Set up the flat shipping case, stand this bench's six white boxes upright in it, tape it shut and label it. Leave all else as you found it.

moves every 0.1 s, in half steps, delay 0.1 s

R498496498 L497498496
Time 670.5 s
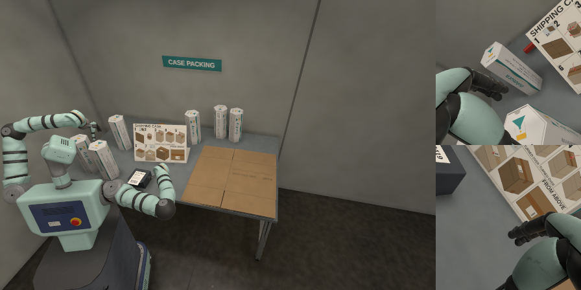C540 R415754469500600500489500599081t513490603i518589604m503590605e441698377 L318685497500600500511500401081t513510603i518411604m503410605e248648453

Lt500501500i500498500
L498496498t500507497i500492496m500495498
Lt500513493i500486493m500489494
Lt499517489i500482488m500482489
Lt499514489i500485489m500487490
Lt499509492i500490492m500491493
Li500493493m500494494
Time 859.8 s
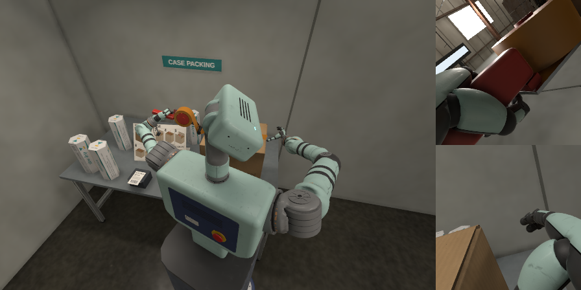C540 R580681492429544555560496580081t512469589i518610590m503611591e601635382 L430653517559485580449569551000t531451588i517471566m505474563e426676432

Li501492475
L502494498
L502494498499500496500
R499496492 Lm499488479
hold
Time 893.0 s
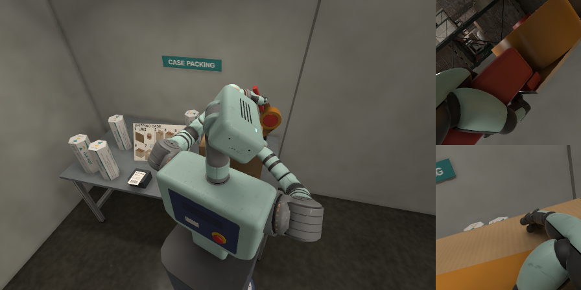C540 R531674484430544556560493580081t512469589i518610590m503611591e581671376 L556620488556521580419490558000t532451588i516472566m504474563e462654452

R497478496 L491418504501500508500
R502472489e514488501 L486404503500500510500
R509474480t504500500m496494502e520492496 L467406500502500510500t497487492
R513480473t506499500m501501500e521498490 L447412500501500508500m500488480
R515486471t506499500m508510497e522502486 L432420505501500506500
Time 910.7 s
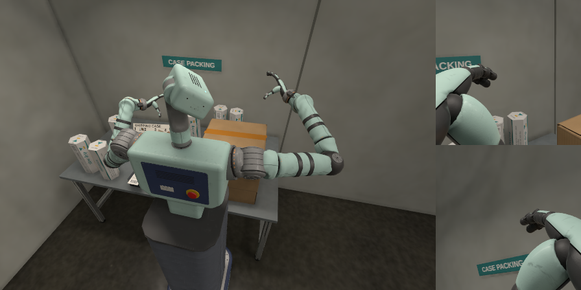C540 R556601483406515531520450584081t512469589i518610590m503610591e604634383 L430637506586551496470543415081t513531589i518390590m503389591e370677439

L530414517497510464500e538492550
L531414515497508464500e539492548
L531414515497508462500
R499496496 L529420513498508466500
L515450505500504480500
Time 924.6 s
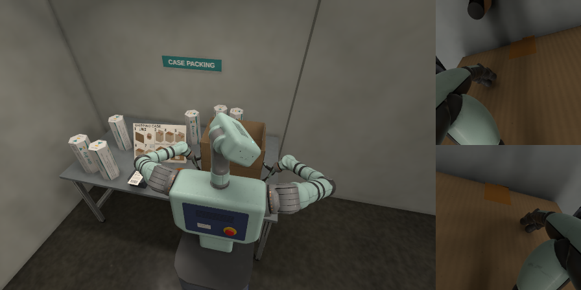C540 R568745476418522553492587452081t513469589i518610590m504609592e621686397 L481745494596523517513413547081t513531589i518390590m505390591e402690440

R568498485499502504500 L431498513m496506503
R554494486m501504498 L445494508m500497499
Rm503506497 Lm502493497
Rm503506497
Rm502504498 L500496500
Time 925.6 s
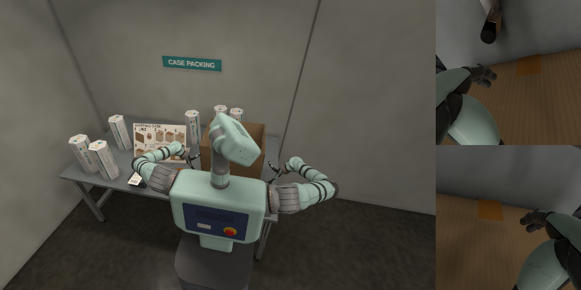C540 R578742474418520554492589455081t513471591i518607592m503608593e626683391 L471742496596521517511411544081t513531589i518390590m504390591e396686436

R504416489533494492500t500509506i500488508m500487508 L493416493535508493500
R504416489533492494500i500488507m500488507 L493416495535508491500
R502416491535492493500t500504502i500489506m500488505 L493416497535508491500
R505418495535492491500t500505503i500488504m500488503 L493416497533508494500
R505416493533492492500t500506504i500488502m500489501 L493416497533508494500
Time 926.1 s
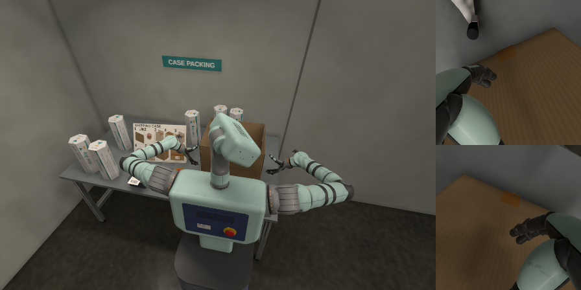C540 R579719472416509554502599486081t513482599i518589604m504588605e633672381 L469719495598509516508401512081t513531589i518390590m504390591e386677430

R504416491533494494500t500508504i500489501m500488500 L495418497535510491500
R503416493535494493500t500509503i500490499m500489499 L495416495535510491500
R505418493535492493500t500512502i500490499m500489499 L493416495535508491500
R505418493535492493500t500511501i500490500m500489500 L493416497535508491500
R505416493535492493500t500511500i500494500m500495500 L493418497533508494500
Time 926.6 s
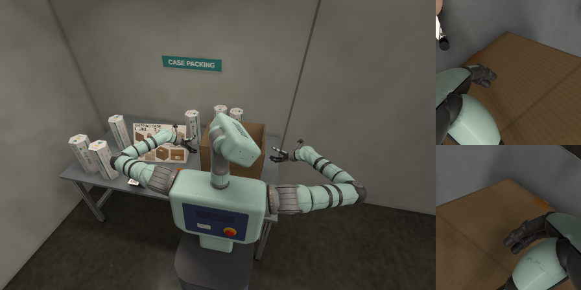C540 R580696470413499549510598519063t513496604i518571605m504571605e635664372 L468696494600499509501402478081t513531589i518390590m504390591e380671424

R505416493533492492500t500512500i500495500m500495500 L493416497533508494500
R503416493533492492500t500512500 L493416497535508491500
R503416493535494493500t500503500i500497500m500499500 L493416497535508491500
R503418493535492493500t501512499i500491499m500495499 L493418497533510492500
R505422493535492491500t500503500i500500501m500499500 L495422497533510494500
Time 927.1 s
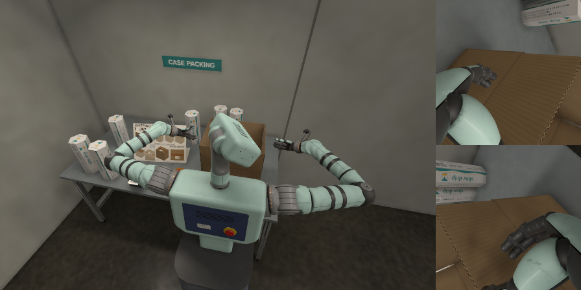C540 R581673469409492542515585550043t513509605i518564605m504565605e636659366 L466673494600492500493415448081t513531589i518390590m504390591e378667421

R503430495533490492500t500508500i500497500m500497500 L497430496533510494500
R501440496531488492500t499500500i500504500m500502501e500508500 L499438496533512494500
R502450498529488491500t500499500i500503500 L503448495532514496500
R500458498528486489500t500498500 L505458493530516498500
R496468499526482489500 L507470493530518498500
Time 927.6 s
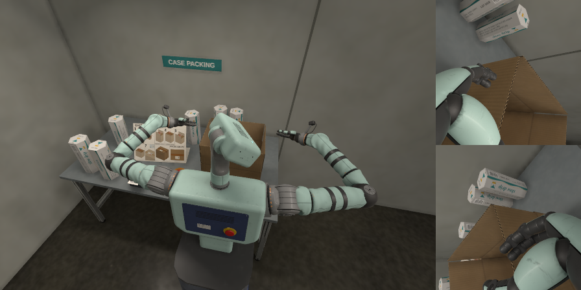C540 R582657468405491529516565574037t513514604i518564605m504564605e636661367 L466657493598491485482436426081t513531589i518390590m504390591e380670423

R496478501524482487500 L511478492528520499500
R494486501524480485500 L515486491527522501500
R492494501521478484500 L515494491527522503500
R492498501521478484500 L517500491527522505500
R492498501521478484500 L517502491527524505500
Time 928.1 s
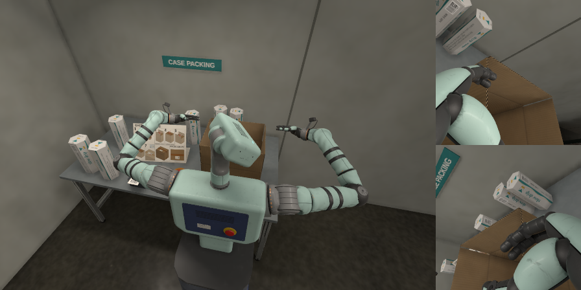C540 R580653468400500509508545589038t513514604i518565606m504565605e634669375 L469653490593499464467457416081t513531589i518390590m504390591e386677430

R492500501521480482500 L516500489527524505500
R492500501519480482500 L516500489527524505500
R492500501519478482500 L516502489527522505500
R490500502521478482500 L518500488527522505500
R490500502521478482500 L518500488525524505500
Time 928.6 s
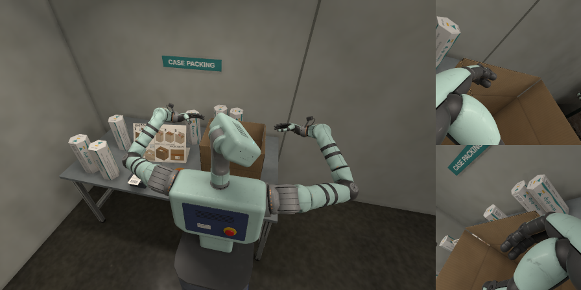C540 R578655468402517489494526596038t513514604i518565606m504565605e631673384 L474655487583516446450477417081t513531589i518390590m504390591e393680437

R490500502519478484500 L518500488525524505500
R490500500519478484500 L516500489527522505500
R490498500521478482500 L516500489527522505500
R492498499521478482500 L518500487527524505500
R490500500521480482500 L518500487527524505500
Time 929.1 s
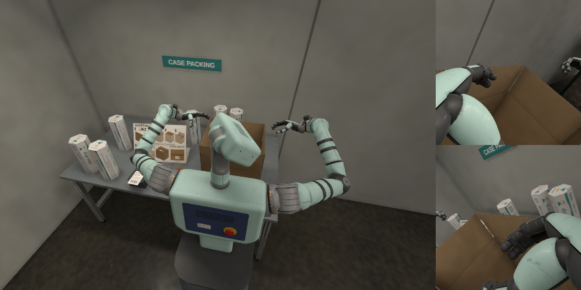C540 R576656469410536474476509597038t513514604i518565606m504565605e628673393 L478657485568535435432495426081t513531589i518390590m504390591e400680443

R490500500521480482500 L518500488527524505500
R490498500521478482500 L518500487527524505500
R490498500519478482500 L518498487527522505500
R490500500519478482500 L518498487527522505500e530496521
R490500500521478484500 L518500487525524505500
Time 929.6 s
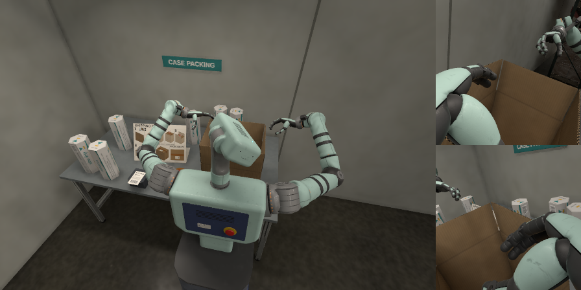C540 R574657469425556466457497590038t513514604i518565606m504565605e624670401 L483658482550555434418508444081t513531589i518390590m504390591e408678449

R488500500521478484500 L518500487525524505500
R490498500521480482500 L518500487527522505500
R489498498521480482500 L517500485527522505500
R487500496521478482500 L517500485527524505500
R487500498519478482500 L517500485527524505500
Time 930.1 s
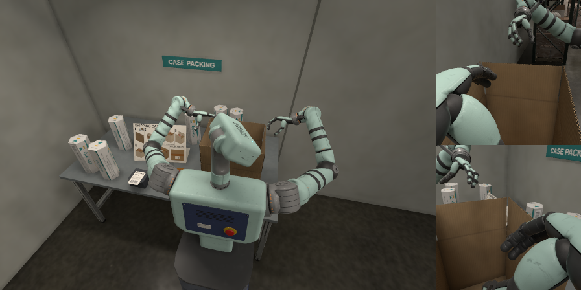C540 R572659470443574466438488578038t513514604i518565606m504565605e621668407 L488659479533574441407515467081t513531589i518390590m504390591e415675454

R489500498519478482500 L516500485527524505500
R489500498521478482500 L516500485527524503500
R487500498521478482500 L517500485527522503500
R487500498521478482500 L517502485527522505500
R489500496521478482500 L517502485527524505500
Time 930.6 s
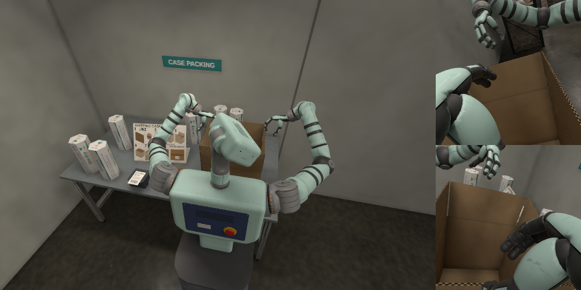C540 R570660470464589471421487560038t513514604i518565606m504565605e618665412 L492661476518588457402516493081t513531589i518390590m504390591e421672457

R489500496519478484500 L517502485527524505500
R489500498519478484500 L517500483527522505500e528494509
R487500498521480482500 L517500483525522505500e528496509
R487502496521480482500 L516500485525524505500
R489502496521478482500 L515502483527524505500
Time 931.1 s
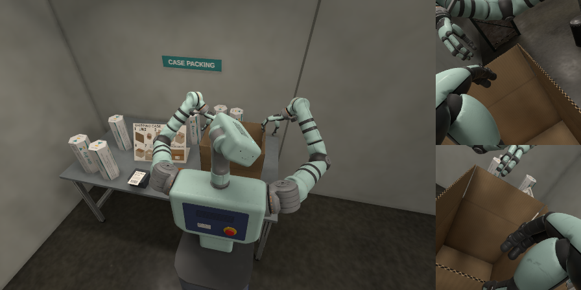C540 R567662471484598485409491540038t513514604i518565606m504565605e615664415 L497662473505597478402509519081t513531589i518390590m504390591e427669459

R489500496521478482500 L515502483527522505500
R489502496519478482500 L517502483527522505500
R491500496514482487500 L512502486521518502500
R495498497507492495500 L505500493
L500498498502502500500
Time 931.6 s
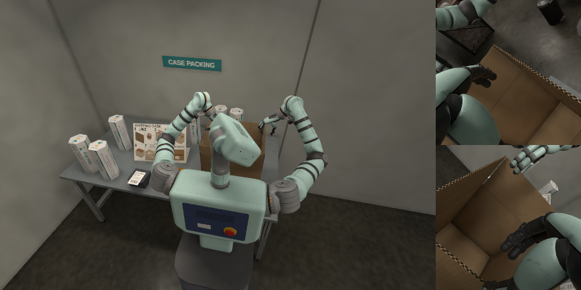C540 R566663471500600499402500522038t513514604i518565606m504565605e613663417 L501664470499600500408499539081t513531589i518390590m504390591e431668460

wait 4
R497498496
L499498496
hold
hold
R497510496 L537508479
R499522496e494526501 L574520462e566524504
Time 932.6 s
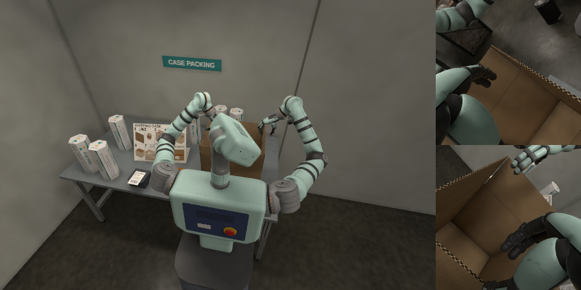C540 R565663471500600500402500522038t513514604i518565606m504565605e613664417 L502664469499600500408499539081t513531589i518390590m504390591e434669461

R502526498 L590522457e577528500
R502528498 L590524457e575526496
R499532496 L574534462e563534490
R497538496 L553548470
R496542499 L525564483
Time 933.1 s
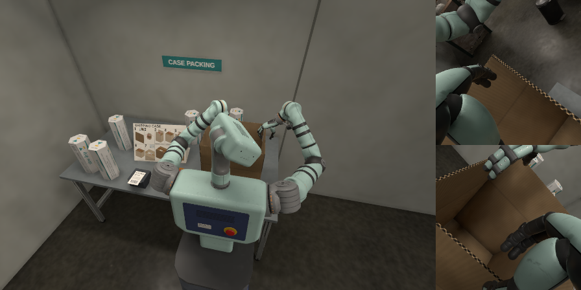C540 R566672470500600500402500522038t513514604i518565606m504565605e613672415 L525673459499600500408499539081t513531589i518390590m504390591e452677459

R496544499 L505572493
R496526499 L496546499
hold
hold
R500498498
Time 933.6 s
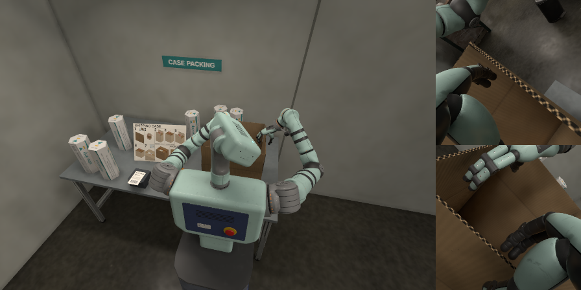C540 R565680471500600500402500522038t513514604i518565606m504565605e612677414 L527685458499600500408499539081t513531589i518390590m504390591e451686456

Rt500503500i500497500m500497500
Rt500505500i500494500m500495500
Rt500505500m500495500
Rt500505500i500494500m500495500
Rt500504500i500494500m500495500
Rt500504500i500494500m500495500
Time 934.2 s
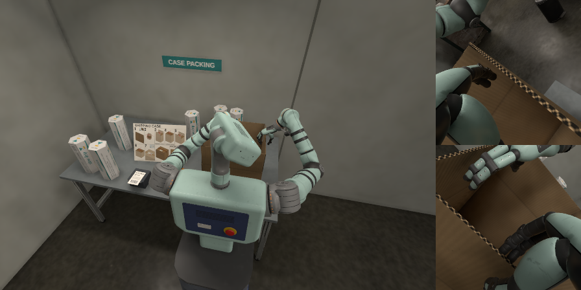C540 R566680471500600500402500522026t513519604i518558606m504559605e612677414 L527685458499600500408499539081t513531589i518390590m504390591e451686456

Rt500504500i500494500m500495500
Rt500504500i500494500m500495500
Rt500504500i500494500m500495500
Rt500504500i500493500m500495500
Rt500505500i500493500m500494500
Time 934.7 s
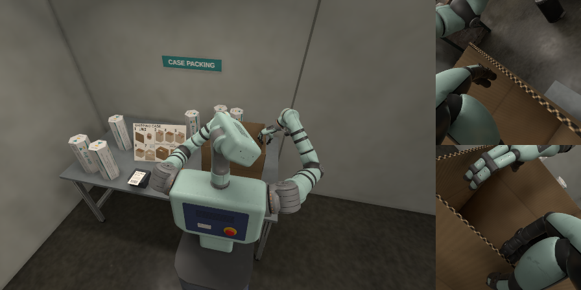C540 R566680471500600500402500522013t513525605i518549606m504551606e612677414 L527685458499600500408499539081t513531589i518390590m504390591e451686456

Rt500505500i500493499m500494500
Rt500505500m500494500
Rm500495499
Rt501508497i499494498m500498498
Rt502520491i498486493m500495496
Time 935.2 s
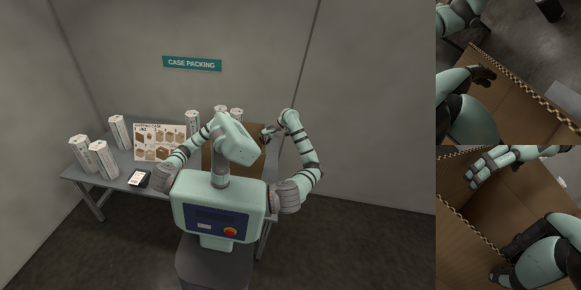C540 R566680471500600500402500522001t513529605i518543605m504543605e612677414 L527685458499600500408499539081t513531589i518390590m504390591e451686456

Rt504529485i498479489m500492495
Rt504528485i497479488
R497496496t503529485m501492496
Ri497479488 L497498493e504508497
R497500496t504528485 L491500461e495514495
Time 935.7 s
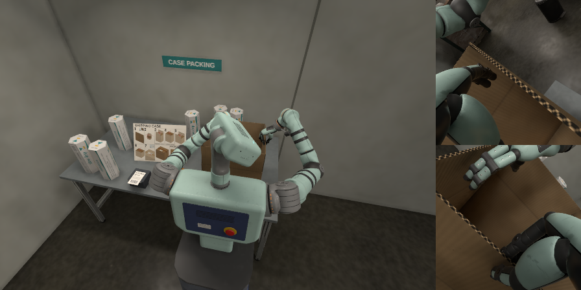C540 R566680471500600500402500522000t513532604i518541605m503543604e612677414 L527685458499600500408499539081t513531589i518390590m504390591e452686456

R498504498 L483502430e485516495
R498504498 L479508420e482520491
R500504498 L481520420e483528487
L482534426i503500500e487536482
L484546434i506500501e487546476
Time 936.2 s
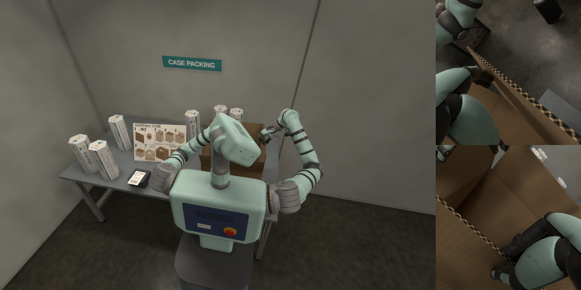C540 R565680470500600500402500522000t513532604i518541605m504543604e612678414 L523689440500600501407499537081t513531589i513389589m503390591e447693453

L485556444i507501501m501500500e488554468
L489564451i508500501e488560457
L491572461i508501501e487564450
L493576473e485566444
L496580489i505502502e486564437
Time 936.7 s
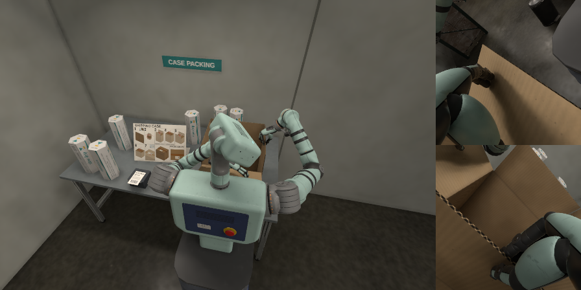C540 R565680470500600500402500522000t513532604i518541605m504543604e612678414 L519706427500600500407500538081t513531589i518389589m502389591e443710440

L498582502e490558435
L503578514i498500500e493548438
L504564520e497536452
L499508504500500500500t501500500i496500499e501506492
Rt502521490i498483491m500494497 L495452485e502476532
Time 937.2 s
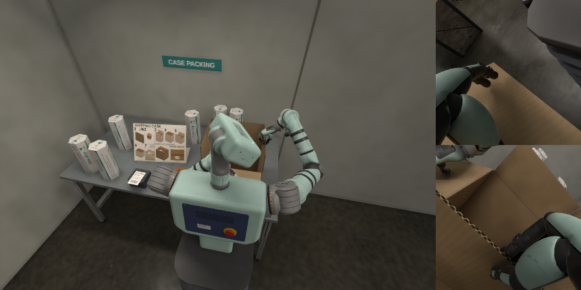C540 R565680470500600500402500522000t513532604i518541605m504543604e612678414 L520724428499600500408499539081t513531589i519390590m504389591e442720429

Rt501508498i499494498m500498499 L494430481i499500500e505460550
Rt500499500i500501500m500501500 L495430487e510454553
R500502498t500499500i500501500 L497440493e511456547
R500500498t500499500i500502500m500502500 L499446496e510458541
R500498498t500499499i501506501m500503500 L500448500e511458537
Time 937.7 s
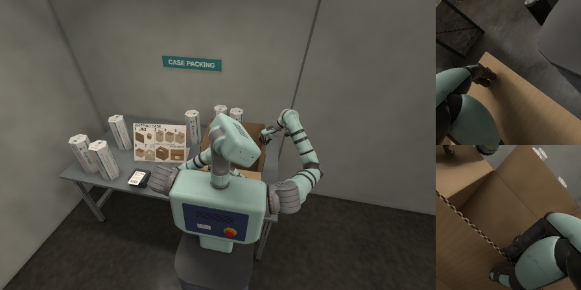C540 R565681470500600500402500522001t513529604i518541605m505544604e612678414 L519707425499600500408499538081t513531588i518390590m504389591e444708442

R500496498t500496500i501510500m500507501 L500448500
R498494498t500489500i501519499m500513501 L498450498
R498490498t500484500i500521498m499513500 L494450501500498500500
R497488496t500482500i500521499m499514500 L484452511502492498500e492464522
R497486496t500482500i499518500m499516500 L472456526503486495500
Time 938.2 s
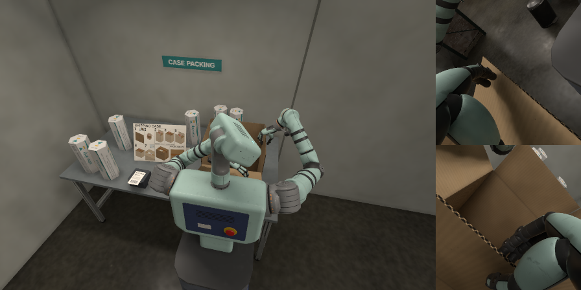C540 R566680471500600500402500522029t513517604i518560605m504557605e612677414 L518693426499600501407499537081t513531588i518390590m504389591e445696451

R496484499t500482500i499517500m500519501 L459460540505478493500
R496482499t500483500i500517501m500521501 L446464551507472493500
R498482498t500482497i500518498m500522499 L441466556509470492500e433486498
R498480498t500483494i500517494m500521495 L440466560511468492500e435492492
R499478496t502481490i500515491m500517492 L440466560510466490500e435490488
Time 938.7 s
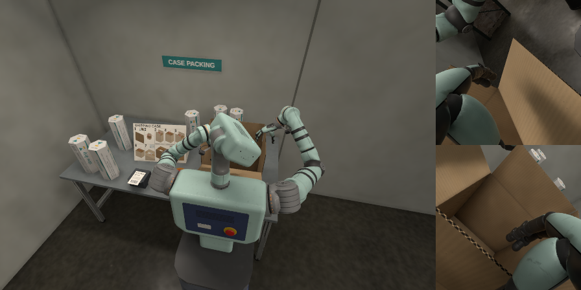C540 R565676471500600500402500522081t513490603i518589604m504586605e613673415 L506683439506600507401505514081t513531588i518390590m504389591e428690452

R499478496t497482488i500520487m500518489 L440466560508466490500e436490485
R500478498t499487490i500515488m500512492 L440466560509466492500e442490484
R498478498m500511492 L440466560511466492500e450492481
R500480498t501497496 L440466562511466492500e456494480
R500480498 L440466562511466492500e462496483
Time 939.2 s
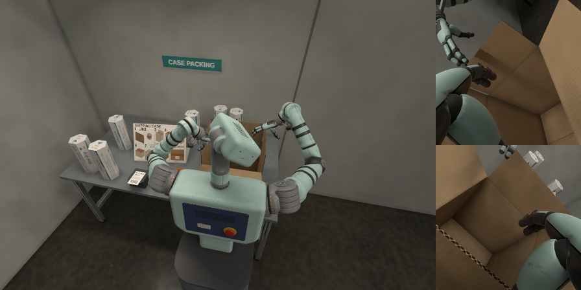C540 R565670471500600500402500522081t512470590i518609591m504608593e613669416 L490674457511598519403514482081t513531588i518390590m504389591e412688447

R500478498 L440466560509466492500e468498483
R500478498 L440466562509466492500
R499478496 L442466562511466492500
R499478496 L442466560511466492500e486502490
R500478498 L440466560511466492500e493504493
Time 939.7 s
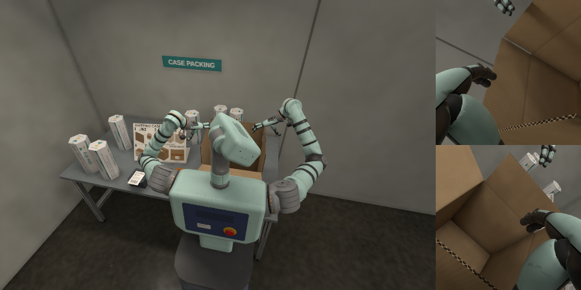C540 R565665471500600500402500522081t513469589i518610590m504611591e613665417 L473665475512595530414525455081t513531588i518390590m504389591e405687443

R500478498 L442468562511466492500e495504497
R500478498 L442468562511466492500e500502500
R500480498 L445468557509468492500e505500503
L466478535505478495500
R501496496
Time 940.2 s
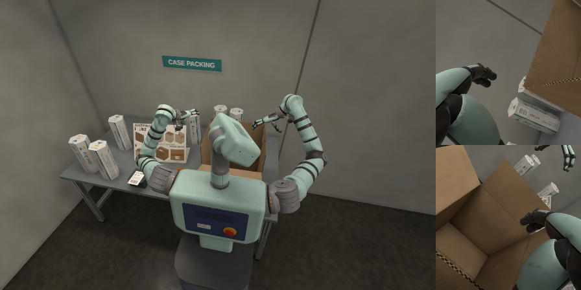C540 R565660471500600500402500522081t513469589i518610590m504611591e613661417 L458656491509591540434535434081t513531588i518390590m504389591e404686443

hold
hold
hold
L500498498
hold
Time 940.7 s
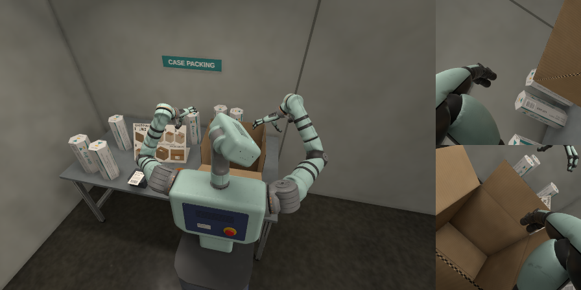C540 R565660471500600500402500522081t513469589i518610590m504611591e613661417 L458656492508591541435536433081t513531588i518390590m504389591e404686443

R502498500 L502498500
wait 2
R499496496
hold
R499492496 L499492496e489490494
R499482496e506470491 L499482496502500500500e457456477
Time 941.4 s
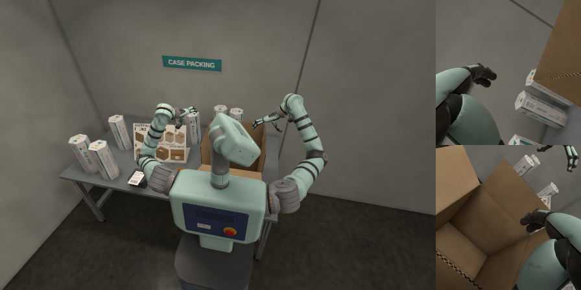C540 R565660471500600500402500522081t513469589i518610590m504611591e613661417 L458656492508591541435536433081t513531588i518390590m504389591e403685443

R499468496502500500500e513442483 L499468494e439424467
R499456494e509432482 L499456492e442408464
R499446494e504428487 L497446494e451398466
R501448496e500434490 L500448498e465408474
R502462500e499450494 L500460500e480432481
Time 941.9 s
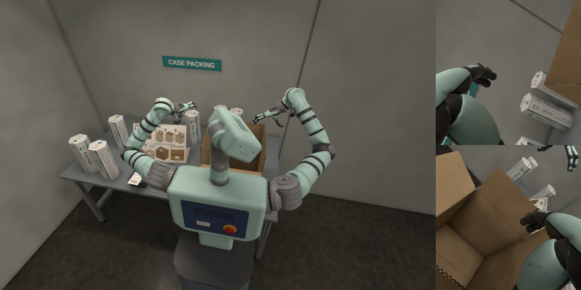C540 R565649470500600500402500522081t513469589i518610590m504611591e615643413 L457645491507590542435536433081t513531588i518390590m504389591e388660434

R502464502e497456494 L500464500e485440483
R502462500e497454494 L502462500e487438482
R500458498e499450494 L502458498e487432484
R499458496e497450496 L499458496e487434484
R501460496e497454496 L499458496e489438486
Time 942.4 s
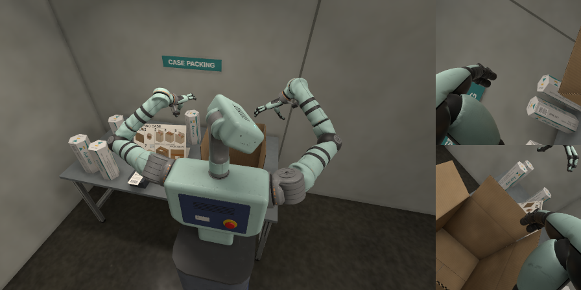C540 R565639471500600500402500522081t513469589i518610590m504611591e615629411 L458635492508591542435536433081t513531588i518390590m504389591e384642429

R502458498e498452498 L500458498e492434487
R500460498e498452498 L500458500e491428485
R500464498e500456498 L500462500e489430484
R502474498e502464498 L502474498e491442485
R502488498e502480498 L501488496e494462489
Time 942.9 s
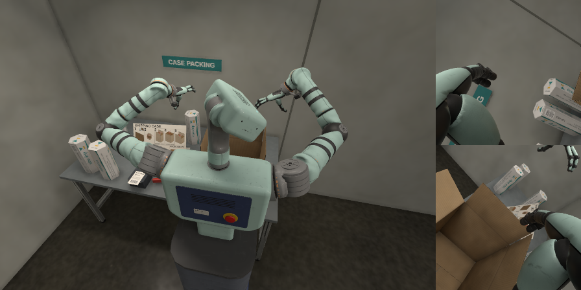C540 R565628471500600500402500522081t513469589i518610590m504611591e615617410 L458624492508590542435536433081t513531588i518390590m504389591e381623425

Le497484494
hold
hold
hold
R523524469500506500500 L459508499498500500500
